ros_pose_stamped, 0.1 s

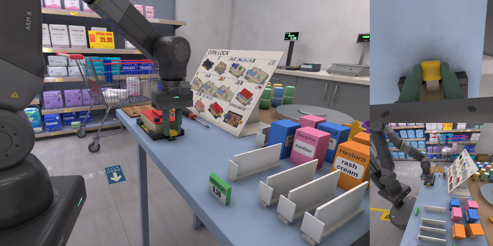R 424 151 33, 0 1 -100, -94 -34 0, 25. Base. Camera 370 -440 266, 14 93 -33, 99 -14 3
pose: {position: {x: 0.4243, y: 0.1512, z: 0.0331}, orientation: {x: -0.819, y: 0.573, z: 0.001, w: 0.003}}
gripper: {position: 0.0250}
base: {forward: 0.0000, left: 0.0000, turn_left: 0.000}

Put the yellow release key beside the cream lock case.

pose: {position: {x: 0.4208, y: 0.1602, z: 0.0337}, orientation: {x: -0.819, y: 0.573, z: 0.000, w: 0.003}}
gripper: {position: 0.0000}
base: {forward: 0.0001, left: 0.0000, turn_left: 0.000}
